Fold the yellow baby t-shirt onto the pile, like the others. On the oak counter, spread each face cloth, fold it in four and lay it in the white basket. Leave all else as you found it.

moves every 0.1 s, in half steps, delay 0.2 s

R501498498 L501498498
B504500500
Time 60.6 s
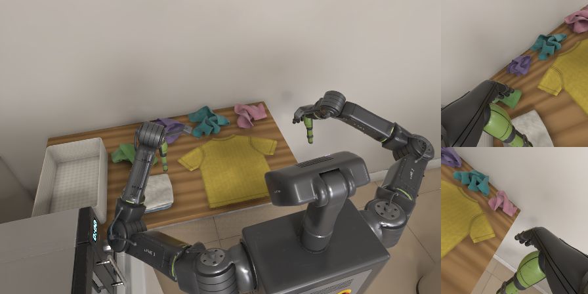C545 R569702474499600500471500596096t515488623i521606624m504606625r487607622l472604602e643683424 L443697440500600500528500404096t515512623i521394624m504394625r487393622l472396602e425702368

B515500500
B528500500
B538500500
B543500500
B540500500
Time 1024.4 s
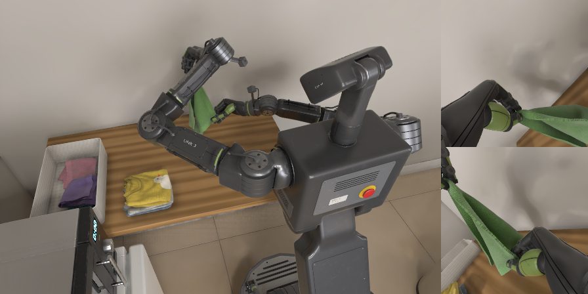C545 R484701496416537460457501590000t516540625i521553626m503549626r488547621l473549609e610699481 L470654501450586513516524404000t516462625i521447626m504447626r488453622l472451609e448652423

hold
hold
hold
hold
hold
hold
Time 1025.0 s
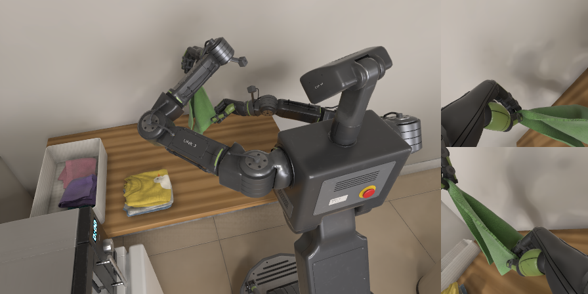C545 R484701496416537460457501590000t516540625i521553626m503549626r488547621l473549609e610699481 L470654501450586513516524404000t516462625i521447626m504447626r488453622l472451609e448652423

hold
hold
hold
R519492507506500494500 L504500500500502496500
R537486516510500487500 L507504504500504488500
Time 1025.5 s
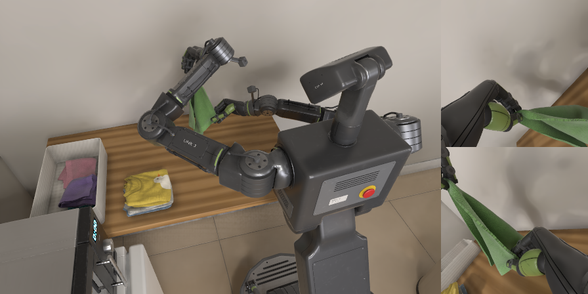C545 R484701496416537460457501590000t516540625i521553626m503549626r488547621l473549609e610699481 L470654501450586513516524404000t516462625i521447626m504447626r488453622l472451609e448652423

R542480519511498486500 L506506506501506487500
R541480518511498486500 L506508506500506488500
R538480519512500484500 L506508506500504488500
R536480518512498484500 L504506505500504488500
R537478520509498485500 L504506505500506488500
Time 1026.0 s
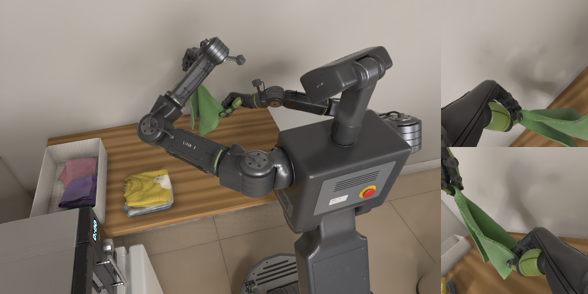C545 R493698501422550464456497590000t516540625i521553626m503549626r488547621l473549609e616693486 L471656502459590515514522404000t516462625i521447626m504447626r488453622l472451609e448653422

R537478520509500485500 L506508506498506487500
R535476519511500486500e518456516 L506506506498504487500
R533476518511498486500 L507506504500504488500
R533476518511498486500 L507508504500506488500
R532476517511500486500 L506508506500506488500
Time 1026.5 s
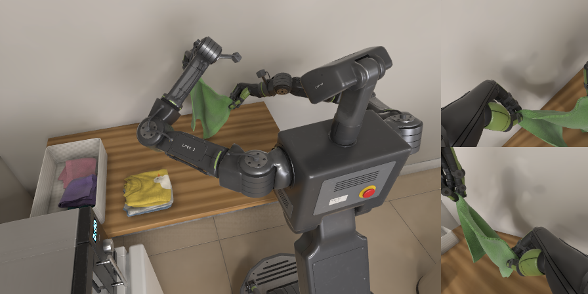C545 R503693506430565469455495589000t516540625i521553626m503549626r488547621l473549609e622682490 L472659504471594516512520403000t516462625i521447626m504447626r488453622l472451609e447656422

R531474519512500484500 L506506506500504488500
R531474519510498483500 L506508506498504487500
R528474519510498483500 L507508507498504487500
R528472519513500482500 L509508505500504488500
R528470519514500481500 L507508504500506488500
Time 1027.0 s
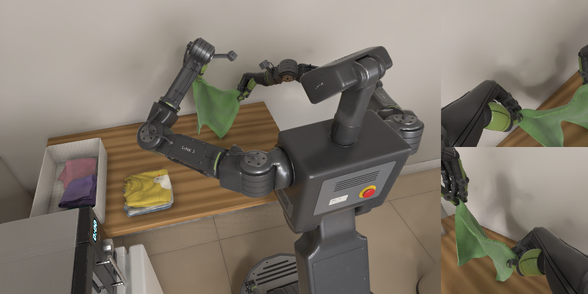C545 R511687512441577476453492588000t516540625i521553626m503550626r488547621l473549609e626672493 L474662507483597516510518402000t516462625i521447626m504447626r488453622l472451609e447659421

R526470518514498481500 L504506505500506488500
R525468517514498481500 L506506506501504487500
R523468519514500481500 L506508506498504487500
R523466519514500481500 L506508506498504487500
R523466519514498481500 L509508505500504488500
